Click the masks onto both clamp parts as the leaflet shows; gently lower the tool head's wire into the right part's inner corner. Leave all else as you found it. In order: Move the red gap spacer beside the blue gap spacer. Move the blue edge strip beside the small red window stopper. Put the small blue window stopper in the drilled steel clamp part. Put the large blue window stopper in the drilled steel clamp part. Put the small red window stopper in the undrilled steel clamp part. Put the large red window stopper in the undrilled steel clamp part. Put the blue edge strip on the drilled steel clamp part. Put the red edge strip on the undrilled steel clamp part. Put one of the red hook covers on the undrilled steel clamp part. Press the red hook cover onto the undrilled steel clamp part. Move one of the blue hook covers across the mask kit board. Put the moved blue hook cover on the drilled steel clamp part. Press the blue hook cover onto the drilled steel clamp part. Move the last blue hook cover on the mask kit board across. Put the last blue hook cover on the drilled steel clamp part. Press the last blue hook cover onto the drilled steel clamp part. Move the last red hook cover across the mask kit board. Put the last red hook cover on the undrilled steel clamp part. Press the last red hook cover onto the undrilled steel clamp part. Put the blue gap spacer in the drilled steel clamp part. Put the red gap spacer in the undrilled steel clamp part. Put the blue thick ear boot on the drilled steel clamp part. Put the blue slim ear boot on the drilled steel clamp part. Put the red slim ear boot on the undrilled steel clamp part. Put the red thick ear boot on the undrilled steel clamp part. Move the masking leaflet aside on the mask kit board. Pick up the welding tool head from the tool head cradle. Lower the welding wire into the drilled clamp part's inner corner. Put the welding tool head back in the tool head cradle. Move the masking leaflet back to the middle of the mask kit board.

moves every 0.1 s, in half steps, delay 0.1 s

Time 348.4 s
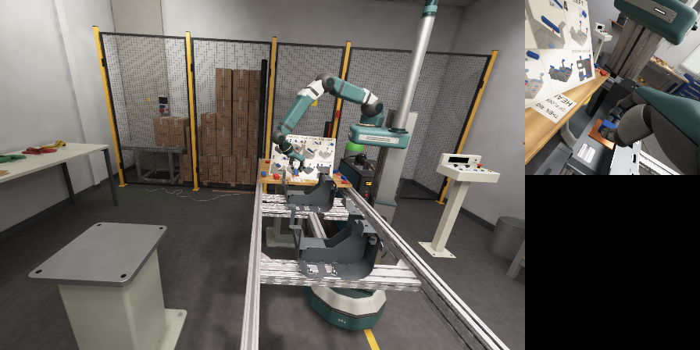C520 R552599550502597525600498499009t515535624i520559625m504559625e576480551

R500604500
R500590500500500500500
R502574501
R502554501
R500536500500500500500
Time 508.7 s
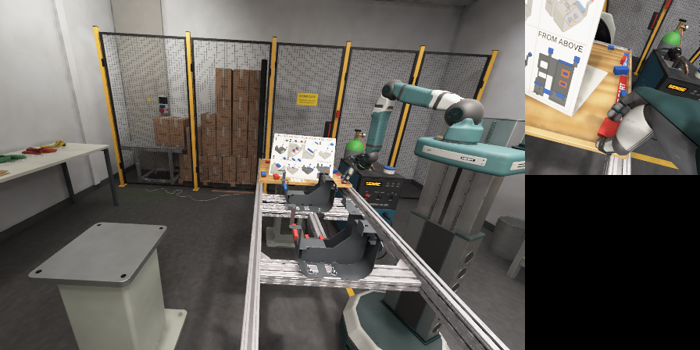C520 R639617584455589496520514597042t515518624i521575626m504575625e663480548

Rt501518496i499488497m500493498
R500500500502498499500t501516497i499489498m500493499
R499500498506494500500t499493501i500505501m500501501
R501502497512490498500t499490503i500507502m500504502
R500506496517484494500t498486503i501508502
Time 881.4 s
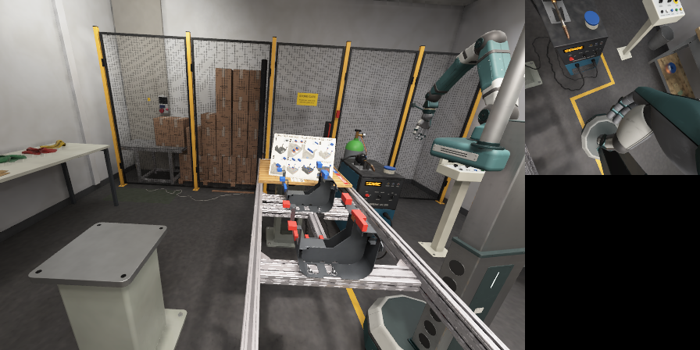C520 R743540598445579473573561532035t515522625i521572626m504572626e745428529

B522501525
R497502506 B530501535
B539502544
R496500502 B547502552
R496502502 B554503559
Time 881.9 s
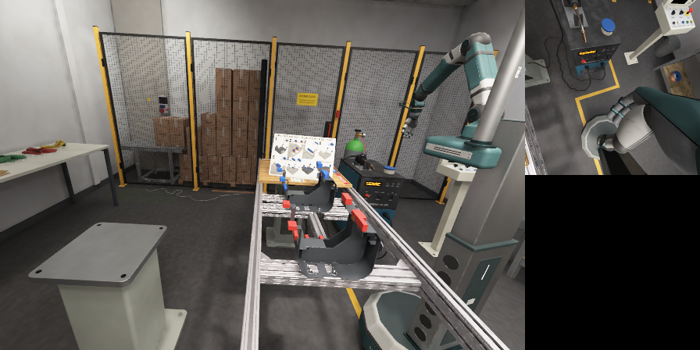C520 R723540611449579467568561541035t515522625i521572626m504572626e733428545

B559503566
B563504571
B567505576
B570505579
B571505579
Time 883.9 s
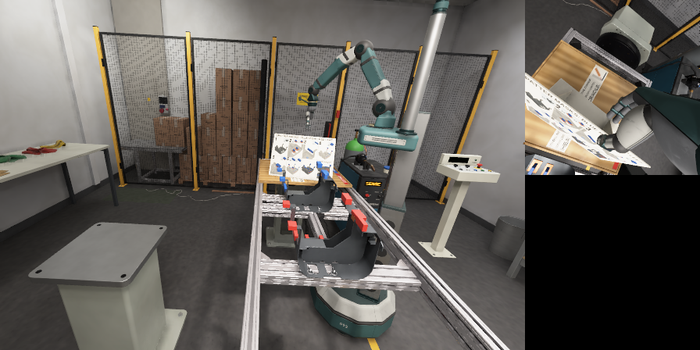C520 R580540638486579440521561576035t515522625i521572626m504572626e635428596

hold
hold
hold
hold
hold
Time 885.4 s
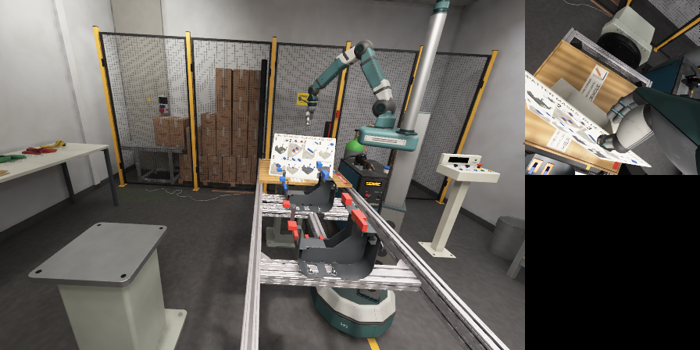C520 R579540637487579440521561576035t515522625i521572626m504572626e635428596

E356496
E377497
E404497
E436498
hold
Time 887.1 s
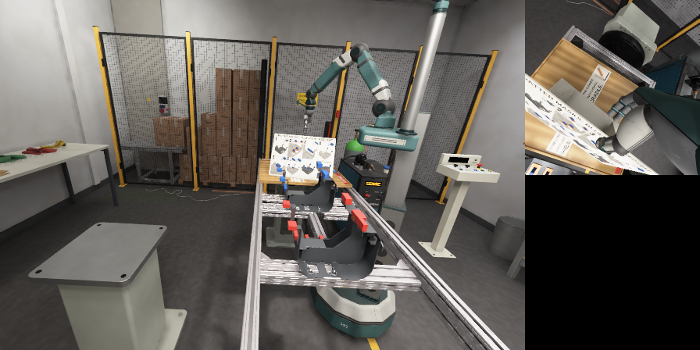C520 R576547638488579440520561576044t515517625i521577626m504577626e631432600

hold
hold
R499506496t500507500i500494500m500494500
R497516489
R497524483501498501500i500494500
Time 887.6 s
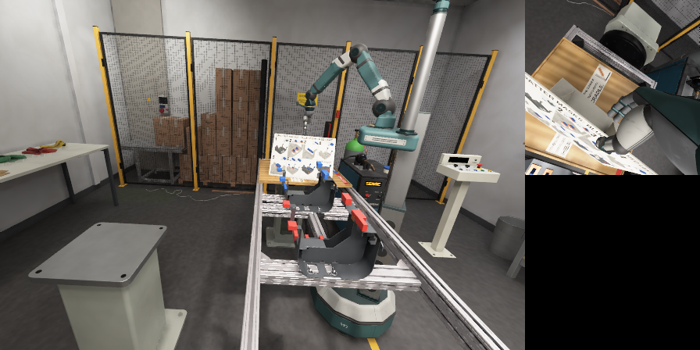C520 R576548638487579440520561577039t515520625i521574626m504574626e631432600

R497530477501496501500t500505500i500495500m500495500
R497532477500496500500t500505499i500495499m500498499
R496532479500496500500t500502500i500497500m500497500
R496532482500496500500t500506498i500495498m500497499
R496528484500496500500t500499500i500501500m501500500
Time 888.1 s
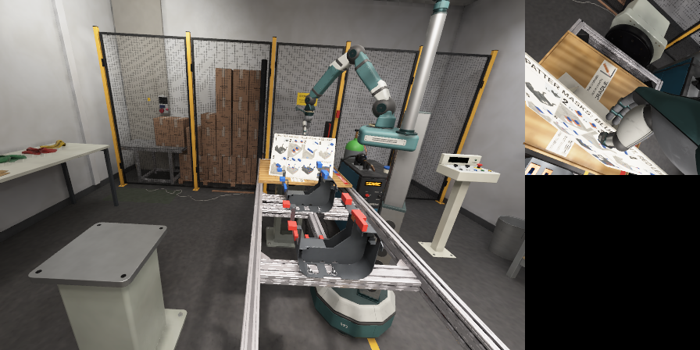C520 R575557632489579440517561578025t515527624i521566625m504568625e626435600

R497520489i500501500m500499500
R499514493
hold
R501502499
hold
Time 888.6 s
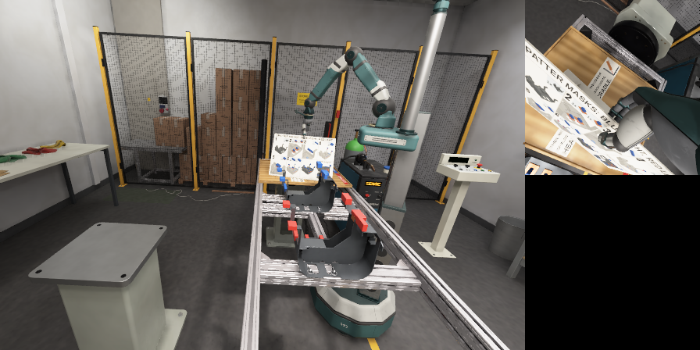C520 R575561630490579440516561578026t515526624i521567625m504567625e625436601

hold
R500500500500498500500t500504500i500496500m500495500
hold
Ri500495500m500495500
Rt500504500i500495500m500495500
Ri500495500m500495500
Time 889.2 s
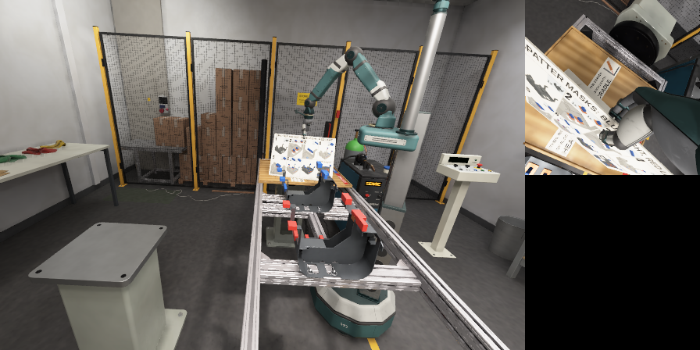C520 R575561630490579440515561578016t516530624i521562625m504561625e625436601

Rt500503500i500495500m500495500
Rt500503500i500495500m500495500
Rt499504500i500495500m500497500
Ri500495500m501500500
Rt500504501i500494500m500501500
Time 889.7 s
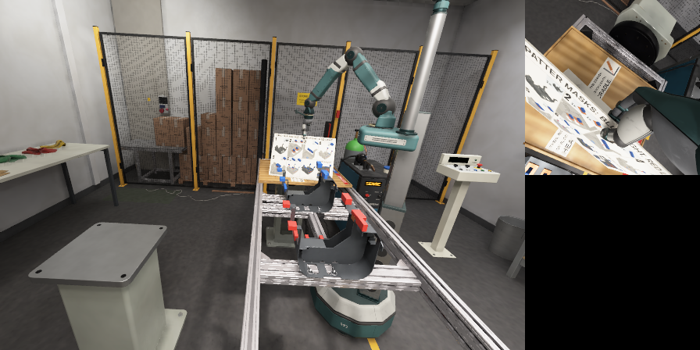C520 R575561630490579440515561578005t515536624i521555626m504556626e625436601

Rt500504501i500499500
Rt500505500i500501499
Rt500503499i500497499m500499499
Rt501514494i499486495m501494497
Rt503526487i498476490m501490495
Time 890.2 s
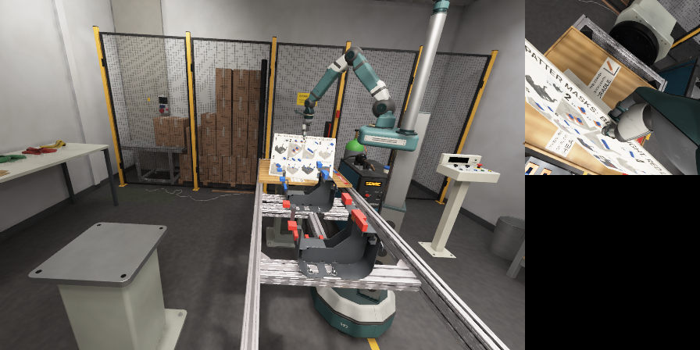C520 R575561630490579440515561578000t515540624i522554626m504555625e625436601

Rt505535480i497471485m501488494
hold
hold
R500486500
R499474501
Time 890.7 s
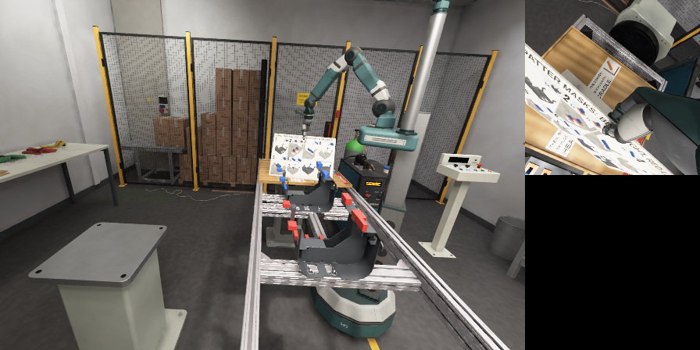C520 R574560630490579440515561578000t515541624i521552626m505553624e625436600

R499466510
R496464521
R490476535500498500500
R488490544500496500500
R486498548499496499500
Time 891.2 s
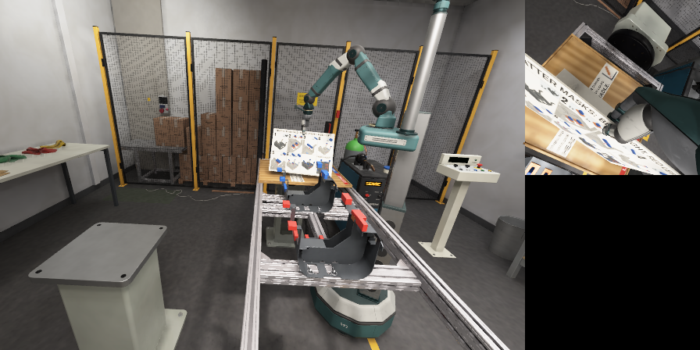C520 R573554636491579440514561578000t515540624i521552626m505553624e626435601

R485500550499496499500
R486500548500496500500
R486498548500496500500
R486498548500496500500
R486500548500496500500
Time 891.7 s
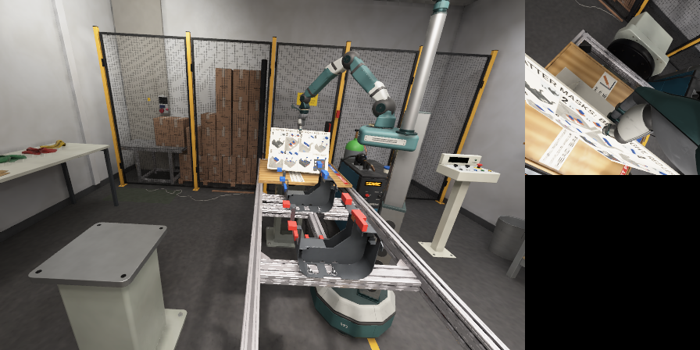C520 R569554650494579439511561578000t515540624i521552626m505553624e623442609

R486498548500496500500
R486498548500494500500
R488498547500494500500
R486500548500494500500
R486500548501494501500
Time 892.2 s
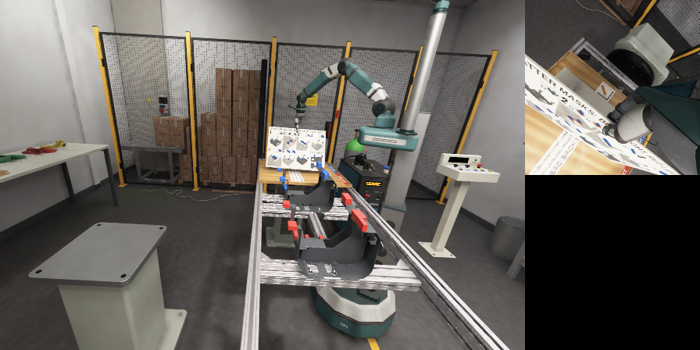C520 R565554661497579438508562578000t515540624i521552626m505553624e621448614

R486498548501496501500
R486498548500496500500
R485500547500494500500
R486508543500494500500
R489516537500494500500
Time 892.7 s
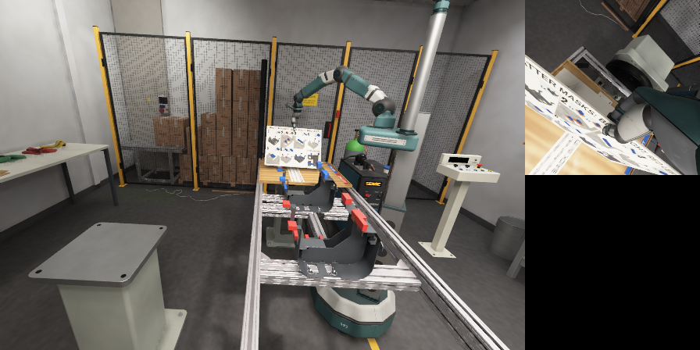C520 R561554675500579438503562579000t515540624i521552626m505553624e618460623

R495524523
R500526508
R500522500
R501512499
R500506500t507535481
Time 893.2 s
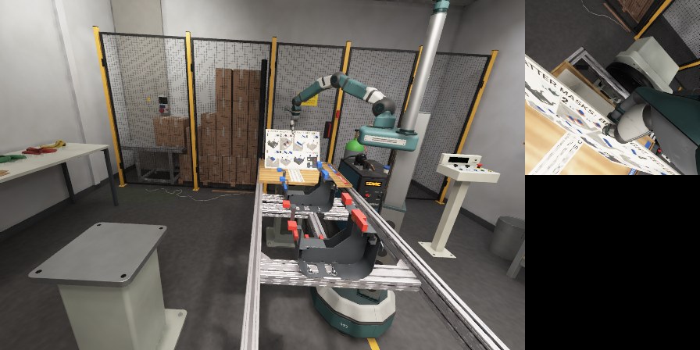C520 R561560678501579439502561579000t515540624i521552626m505553624e616466625

hold
hold
hold
R501496499
R501488499
R501482496500502500500
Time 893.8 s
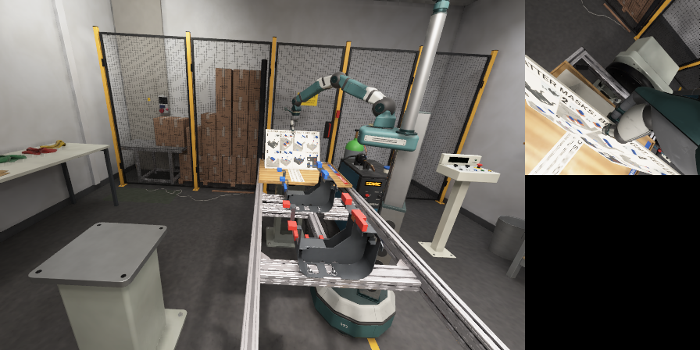C520 R561560678501579438502562579000t515540624i521551626m505553624e616466625

R504482493500504500500
R507490490499506499500
R507502490499508499500
R506512494
R501514499
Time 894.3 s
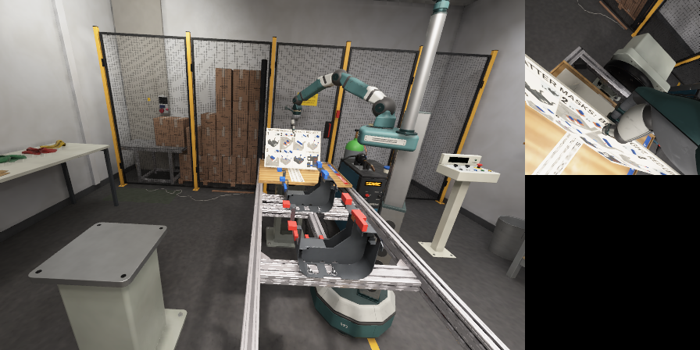C520 R562558676498579438506562579000t515540624i521551626m505553624e617462624

R500514500
R500512500
R501508499
hold
hold
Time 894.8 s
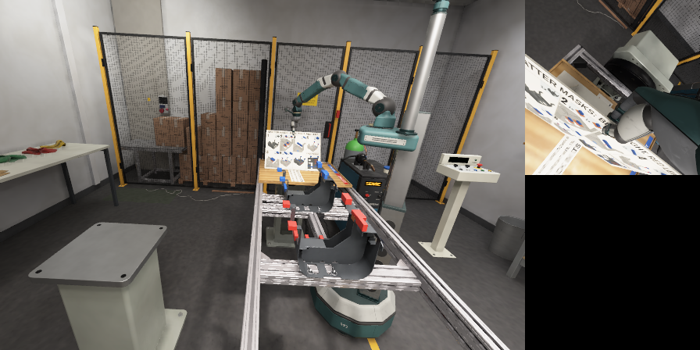C520 R562561676498579438506562578000t515540624i521551626m505553624e617464625

Rt505527487i498480490m500493497
Rt502510497i499493497m500498499
Rt500499500i500501500m500501500
Rt500497500i500503500m500503500
Rt500495500i500505500m500505500
Rt500483499i500519499m500519500
Rt500478500i500524499m500522501
Rt500483500i500519499m499516501
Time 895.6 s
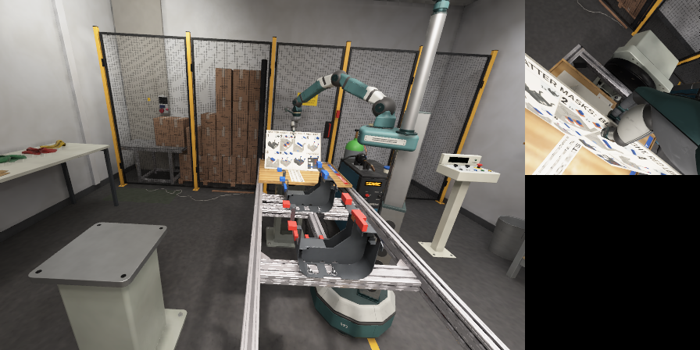C520 R562561676498579438506562578011t515533624i521559626m505560624e617464625

Ri500509500m499507501
Rt500498500
hold
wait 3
R501500501
R500492506
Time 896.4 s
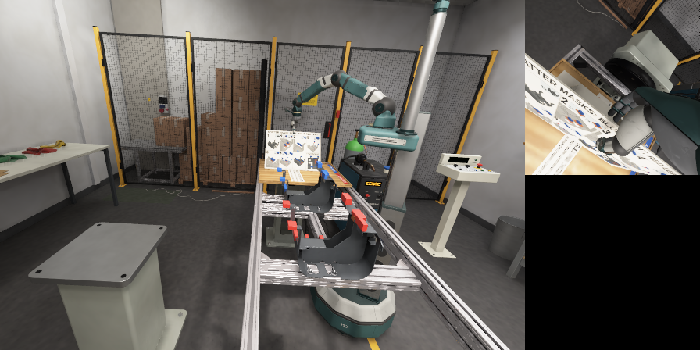C520 R562561676498579438506562578045t515517624i521577625m504576625e617464625

R500480511500502500500
R502468518
R503458523500502500500
R502456521500504500500
R502454518
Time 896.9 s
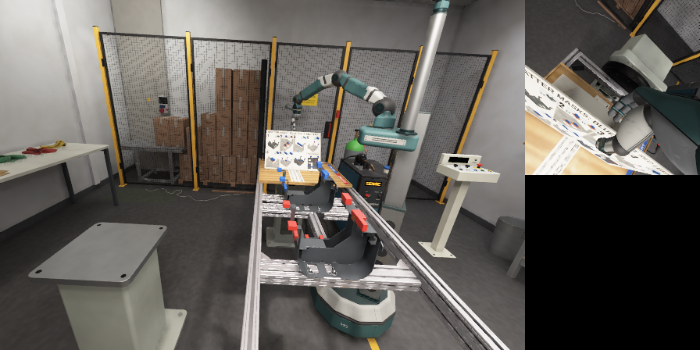C520 R562555680497579438507562578045t515517624i521577625m504576625e618463625

R502452516500502500500
R502452513
R501452510
R500452508
R501456507500502500500
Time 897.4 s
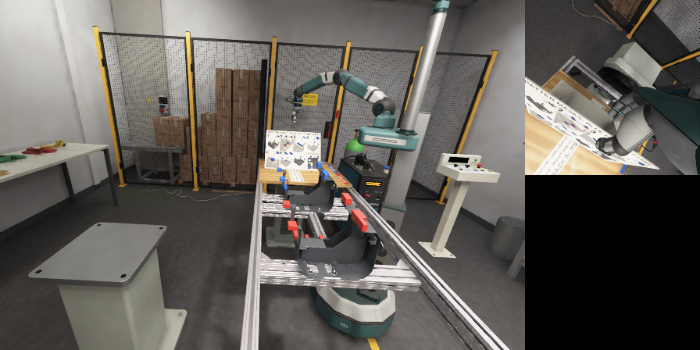C520 R563541684496579439508562578045t515517624i521577625m504576625e620461625

R500462506
R500476503
hold
hold
hold
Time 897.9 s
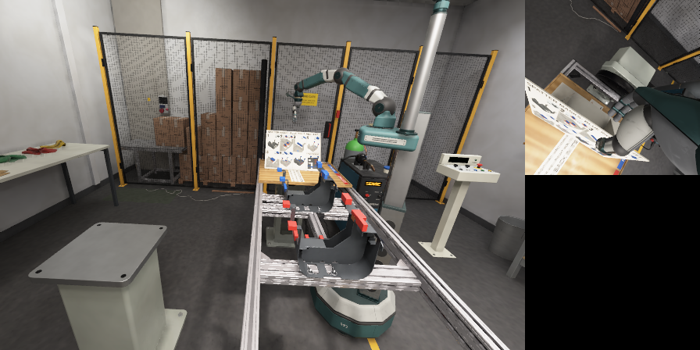C520 R563534685495579439509562578045t515517624i521577625m504576625e620460625

hold
R518506515501498501500t500494500i500505500m500506500
R540514534504494504500t500490500i500510500m500511500
R561522552509492506500t500490500
R573526563510492507500
R580528567511490506500
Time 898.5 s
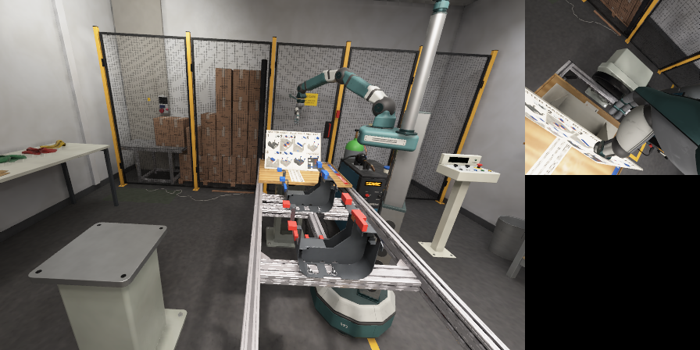C520 R572538693495581442504558581063t515508624i521586625m504586625e626459629

R581528566511490506500
R581528563513490504500
R584528560513490504500
R588526556513490501500
R592526552513490501500
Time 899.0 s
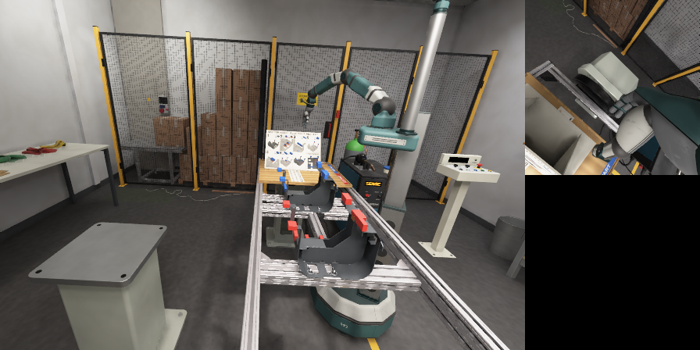C520 R594546710497587451494549587066t515506624i521587625m504587625e637460635

R594528547514490500500
R594528545514490500500
R594526545514490497500
R595526543514490497500
R598528537516490496500
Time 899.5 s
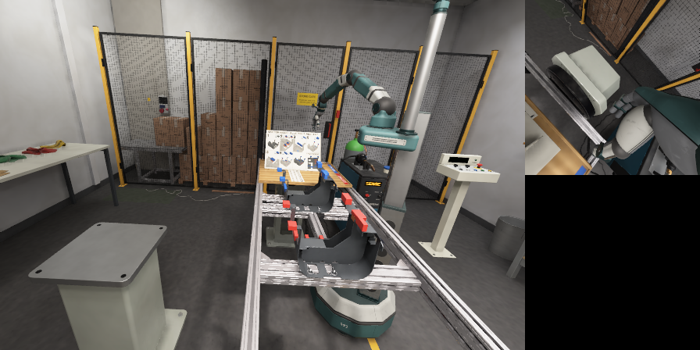C520 R619553723502592462486538591066t515506624i521587625m504587625e648460639

R601528532514490494500
R602526528513490493500
R603528523513490493500
R602528522514492491500
R603528520514492491500
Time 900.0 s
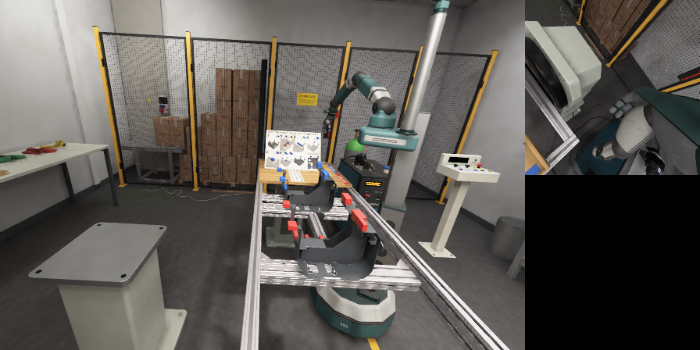C520 R646561731511596474479528594066t515506624i521587625m504587625e660461641

R605526516513492490500
R603526512511492489500
R605528508513492487500
R605528502513492487500
R606528498511492486500
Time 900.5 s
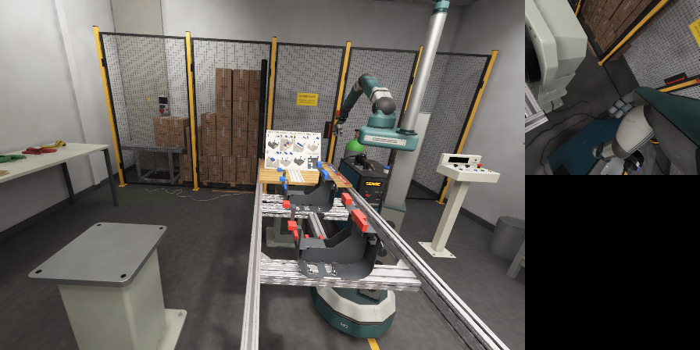C520 R674569735522597486475519595066t515506624i521587625m504587625e671463642

R607526496511492486500
R606528495510494484500
R605528494510494484500
R605528488508494483500
R605528482508494483500
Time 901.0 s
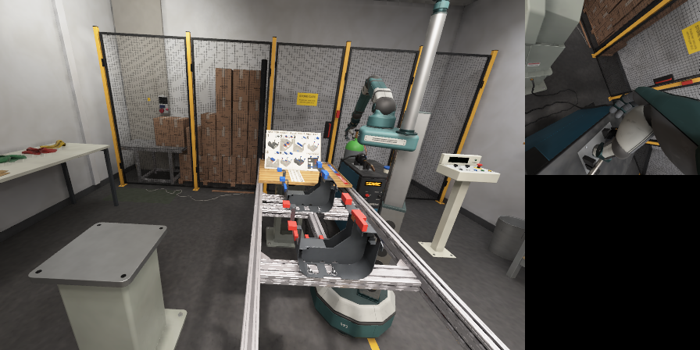C520 R703576734536593497471514595066t515506624i521587625m504587625e683467642

R604526477508494483500
R603526472507496482500
R602528471506496480500
R602528471506496480500
R600528470506496480500
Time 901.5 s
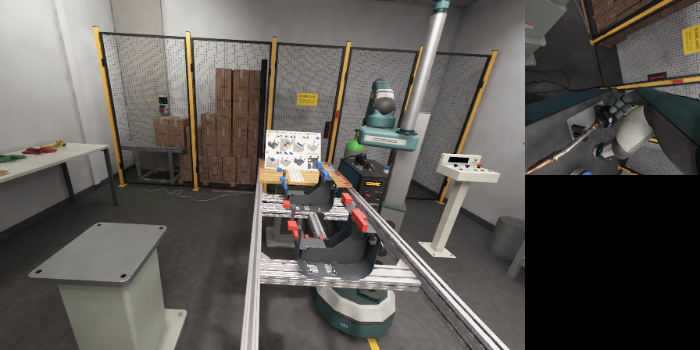C520 R730583728551586504469514594066t515506624i521587625m504587625e695471641

R599528465504496479500
R599528460504496479500
R597528455503498477500
R596528451501498479500
R594528447500498477500
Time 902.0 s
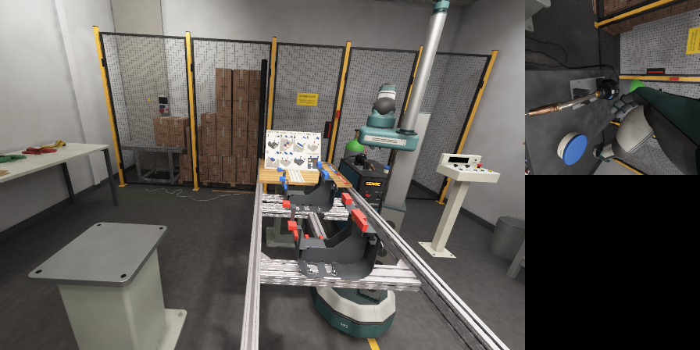C520 R757590718567574508469517594066t515506624i521587625m504587625e707478638

R593528448500500477500
R590528448500500477500
R579524457500500480500
R562518466498500484500
R535510479
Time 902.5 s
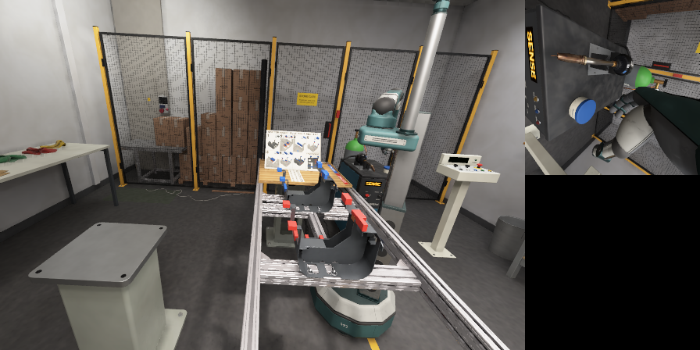C520 R780597706579560508473523593066t515506624i521587625m504587625e717486633

R513502493500500497500
hold
hold
E498500
E484498
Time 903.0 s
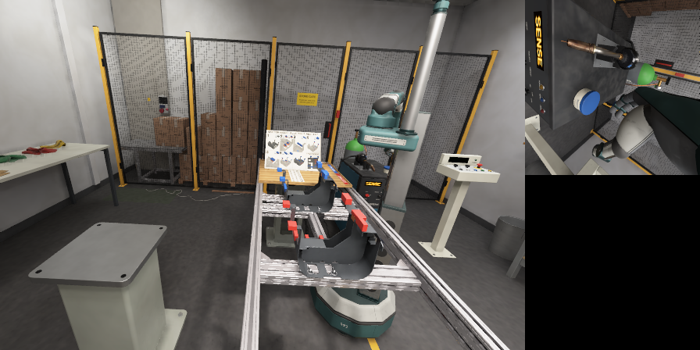C520 R783598704581558508474524593066t515506624i521587625m504587625e718486633

E456494
E422489
E390484
E368481
E359480
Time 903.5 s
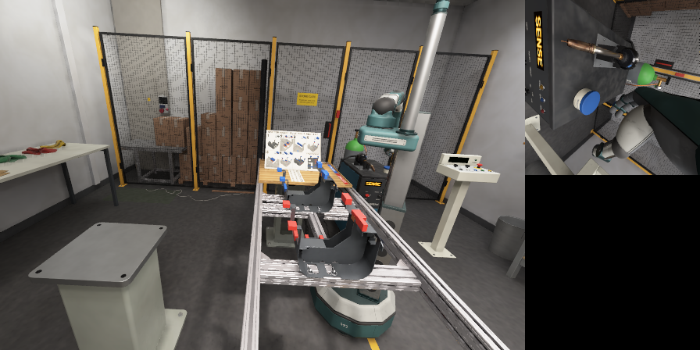C520 R783598704581558508474524593066t515506624i521587625m504587625e718486633

E363480
E382483
E411487
E448492
hold
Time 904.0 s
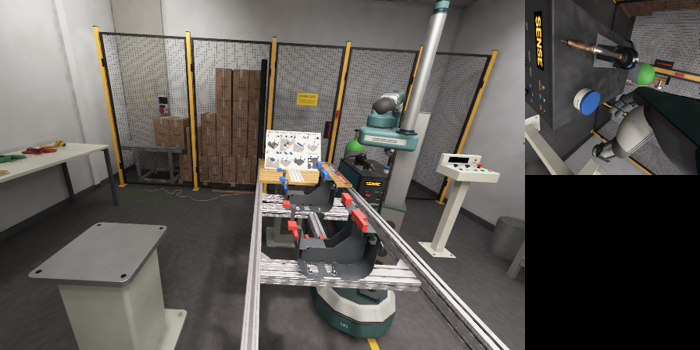C520 R783598704581558508474524593066t515506624i521587625m504587625e718486633

hold
hold
hold
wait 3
B497500504
B492500510
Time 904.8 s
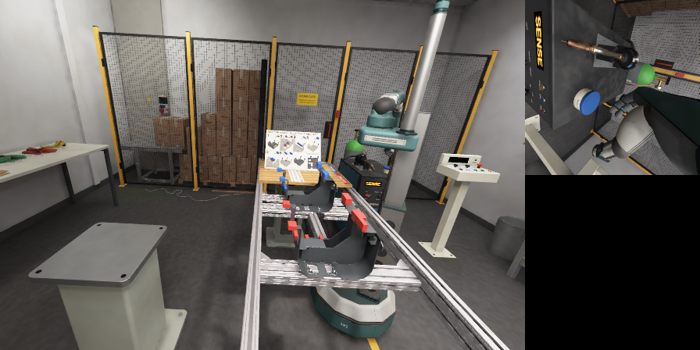C520 R783598704581558508473524593066t515506624i521587625m504587625e718486633

B486500517
B481500523
B476499530
R500500500 B471499536
R498500500 B466499541
